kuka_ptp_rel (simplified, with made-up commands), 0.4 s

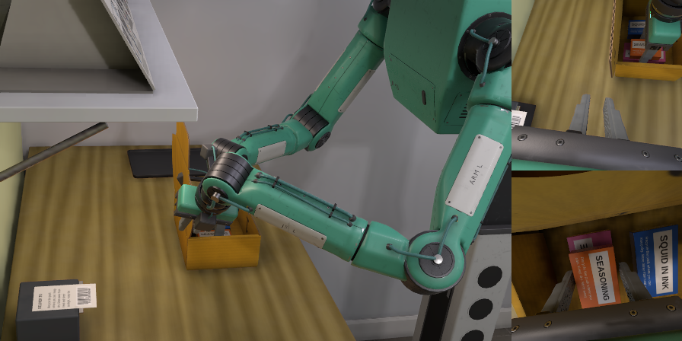R joints 24 10 -45 88 21 -94 43, 539 -57 37, 9 1 -100, 1 -100 0, 62. L joints 31 29 -33 93 65 -75 116, 629 136 184, 19 -59 -78, -97 0 -24, 20. Torso joints 869. Base. Camera 822 1290 862, -24 -87 -42, -97 22 9

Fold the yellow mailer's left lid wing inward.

R: PTP_REL {A1 0.66, A2 0.89, A3 0.44, A4 7.74, A5 -0.21, A6 -6.06, A7 2.37}
R: GRIP(65.5)
